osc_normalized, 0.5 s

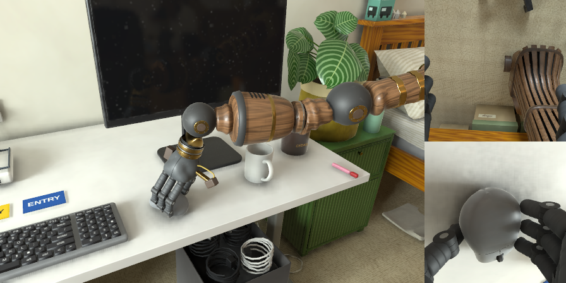R 772 -513 30, 25 -15 -96, 84 52 14, 56, tips 0 -40 145, 23 34 146, 0 34 147, -23 27 146. L 330 332 235, 0 0 -100, 0 -100 0, 126, tips 0 76 145, 23 -74 147, 0 -74 147, -23 -74 147. Camera 1004 136 550, -41 -79 -46, -89 46 2

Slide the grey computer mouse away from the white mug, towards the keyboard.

[-0.005, -0.006, -0.001, 0.000, 0.000, 0.000, 0.10, 0.000, -0.034, 0.005, 0.000, 0.036, 0.004, 0.000, 0.015, 0.000, 0.000, 0.014, 0.000, 0.001, -0.002, 0.000, 0.000, 0.000, 0.000, -1.00, 0.000, 0.000, 0.000, 0.000, 0.000, 0.000, 0.000, 0.000, 0.000, 0.000, 0.000, 0.000]
